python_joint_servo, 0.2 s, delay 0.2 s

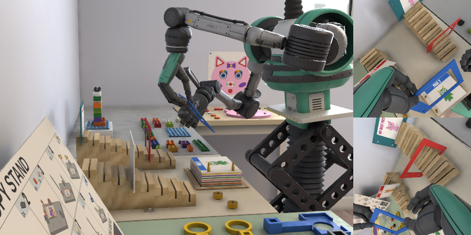R joints 10 29 -36 130 35 -46 123, 404 68 185, 13 99 5, 69 -5 -72, 15, tips 15 32 125, 21 61 125, 4 62 125, -13 62 121, -27 64 109. L joints 89 58 -71 101 92 -98 38, 448 227 243, -59 -3 -81, -80 14 58, 0, tips 15 -41 124, 21 -54 125, 4 -53 125, -13 -51 122, -28 -51 109. Torso joints 245. Base. Camera 663 1334 391, -17 -97 -17, -99 17 1
right.servo_j([0.174, 0.503, -0.625, 2.270, 0.614, -0.804, 2.145])
right.gripper.move(0.015)
right.move_thumb(0.015, 0.032, 0.125)
right.move_index(0.021, 0.061, 0.125)
right.move_middle(0.004, 0.062, 0.125)
right.move_ring(-0.013, 0.062, 0.121)
right.move_little(-0.027, 0.064, 0.109)
left.servo_j([1.550, 1.019, -1.235, 1.771, 1.610, -1.708, 0.657])
left.gripper.move(0.000)
left.move_thumb(0.015, -0.041, 0.124)
left.move_index(0.021, -0.054, 0.125)
left.move_middle(0.004, -0.053, 0.125)
left.move_ring(-0.013, -0.051, 0.122)
left.move_little(-0.028, -0.051, 0.109)
torso.move(0.245)
base.move(0.000, 0.000, 0.000)

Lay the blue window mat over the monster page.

right.servo_j([0.205, 0.498, -0.638, 2.237, 0.641, -0.696, 2.066])
right.move_thumb(0.015, 0.032, 0.124)
left.servo_j([1.550, 1.019, -1.235, 1.771, 1.610, -1.708, 0.658])
left.move_thumb(0.016, -0.054, 0.119)
left.move_index(0.020, -0.045, 0.122)
left.move_middle(0.004, -0.051, 0.124)
left.move_ring(-0.012, -0.049, 0.121)
